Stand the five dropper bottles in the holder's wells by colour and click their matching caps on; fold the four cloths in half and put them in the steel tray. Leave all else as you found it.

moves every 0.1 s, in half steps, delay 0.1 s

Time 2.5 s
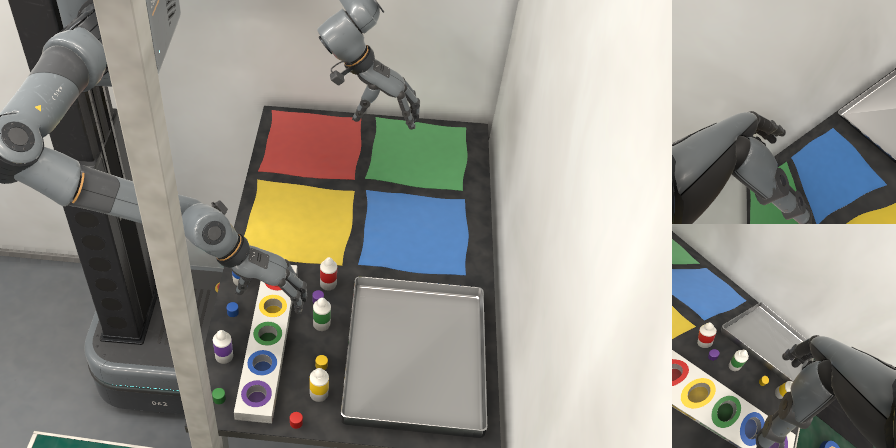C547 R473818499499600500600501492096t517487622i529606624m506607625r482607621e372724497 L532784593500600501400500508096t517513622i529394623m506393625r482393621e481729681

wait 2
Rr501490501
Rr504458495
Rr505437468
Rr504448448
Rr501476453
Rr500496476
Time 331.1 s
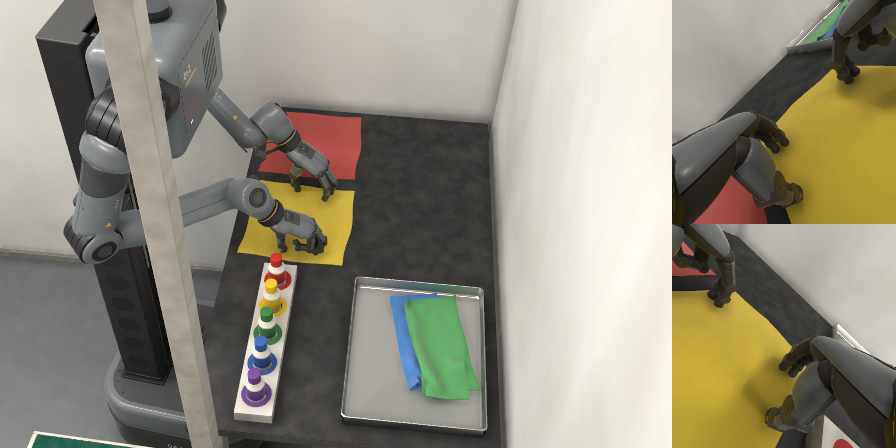C547 R485867571502600500600498505057t517509623i527583624m506583624r487540567e386804522 L491867618503600500405503530058t516491623i527417625m506416625r487460566e398789674

hold
hold
R500506500500502497500t501503500i500497500m500497500 Lt501496501i500502500m500503500
Rt501505500i499495500m500495500 L499506502t501494501i500505500m500505500
Rt501505500 Lt501494500m500505500
Ri500495500m500495500 L500506500t501496500i500505500m500506500
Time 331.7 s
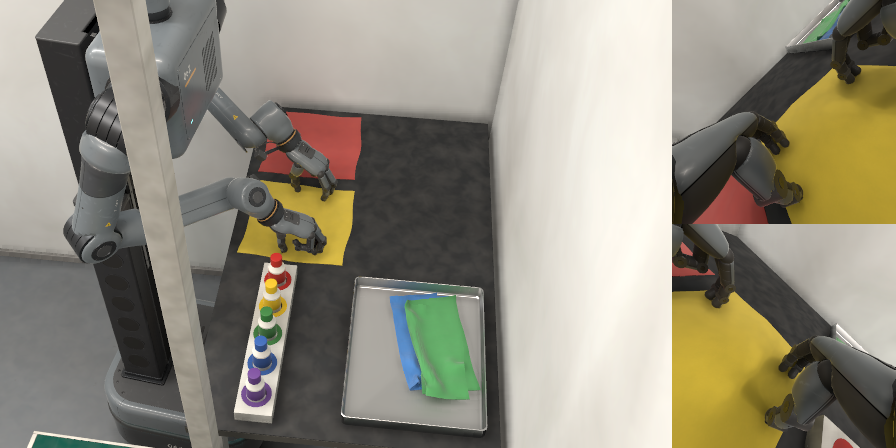C547 R485866572502600500600498504053t516510624i527579624m506580624r487540567e386804522 L491867618502600500405502530054t516490624i527420625m506420625r487460566e398789674

Rt501505500i500495500m500495500 Lt501496500i500505500m500506500
R501506498m500495500 Lt501495500i500505500m500506500
Ri500496500m500495500 Li499506500m500506500
Rt501505500i500496500m500495500 Li499506500m500506500
Rt501506500i500496500m500495500 Lt501499500i499506500m500506500
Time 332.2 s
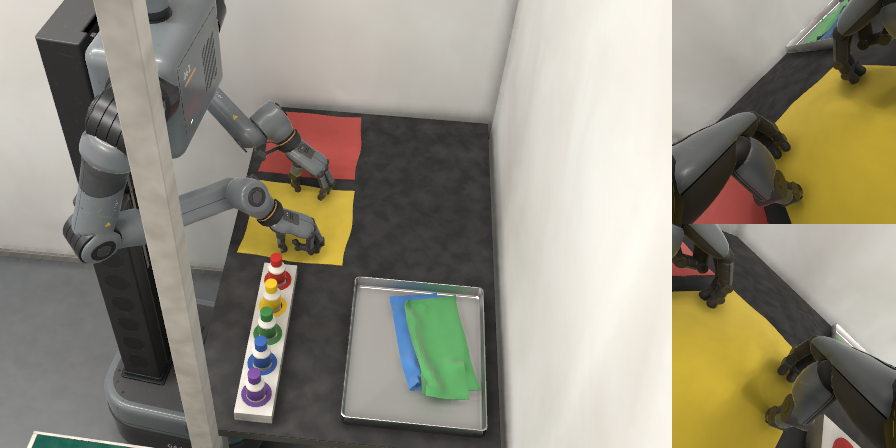C547 R485866572502600500600498504045t516511624i526572624m506572624r487540567e386804522 L491867618502600500405502530044t516489624i526428625m506429625r487460566e398789674

Ri500496500m500495500 Li499506500m500506500
Rt501502500i500496500m500495500 Li499506500m500506500
Ri500496500m500495500 Li499506500m500506500
Ri500496500m500495500 Li499506500m500506500
Ri500496500m500495500 Li499506500m500506500
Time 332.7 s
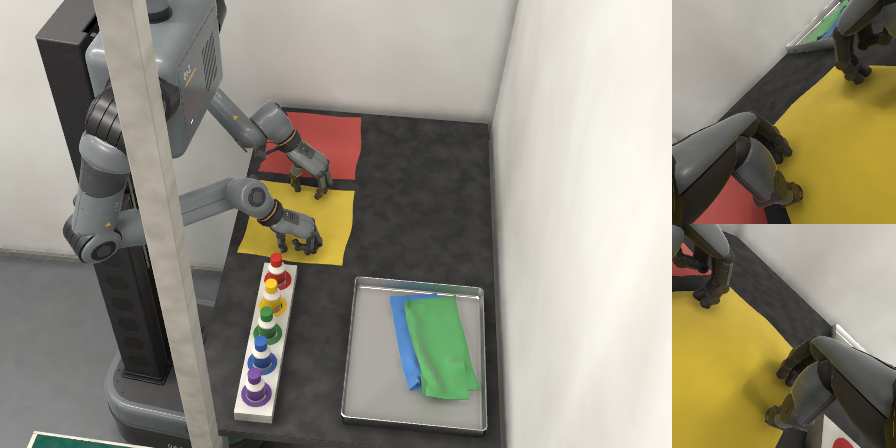C547 R485866571502600500600498504038t516510624i525566624m506564624r487540567e386804522 L491867618503600500405503530036t516490624i525438625m506438625r487460566e398789674

Ri500496500m500495500 Li499506499m500506499
Ri500496500m500495500 L499508502i499507499m500507499
Ri500496500m500495500 Li499506500m500507499
Ri500496500m500495500 Lm500505500
Ri500496500m500495500 L500506500i500505500m500505500
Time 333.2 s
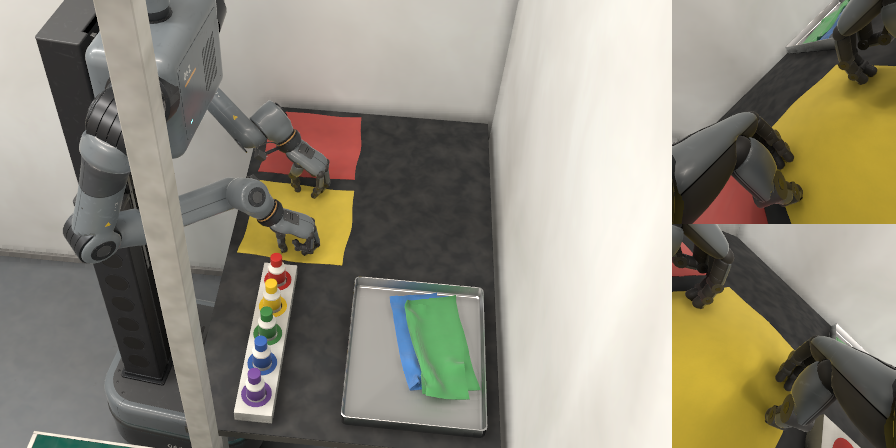C547 R485866571502600500600498504032t516510624i525560624m506557625r487540567e386804522 L491867618503600500405503530027t516490624i524446625m506447625r487460566e398789674

Ri500496500m500495500 Li499506499m500505500
Ri500496500m500495500 Lt501489500i500503499m500502499
Ri500496500m500495500 Lt502477497i499508497m500507496r500500498
Ri500495500m500495500 Lt503466494i499511495m500511493r500500497
Ri500495500 Lt504464492i499513495m500512494r500500497
